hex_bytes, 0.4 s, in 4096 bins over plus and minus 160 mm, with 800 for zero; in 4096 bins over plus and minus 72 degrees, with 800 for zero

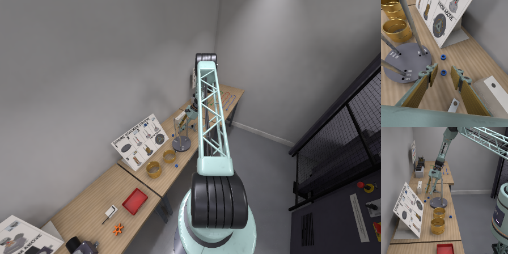R -103 911 929, -56 79 -24, -40 0 92, 46. Camera 987, 0 70 72, 100 0 0

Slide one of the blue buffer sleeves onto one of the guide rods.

7F97FD86B800800800BD0
